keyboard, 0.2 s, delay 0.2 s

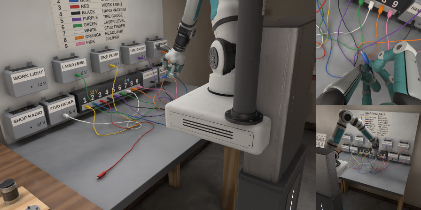R 32 354 1317, -37 90 21, 89 29 34, 14, tips 0 28 99, 25 -8 108, 9 2 141, -8 -1 138, -25 -8 109. Base. Camera 526, -2 36 93, 100 5 0

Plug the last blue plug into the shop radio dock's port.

> a12 f1 s11 i2 q8 l2 x14
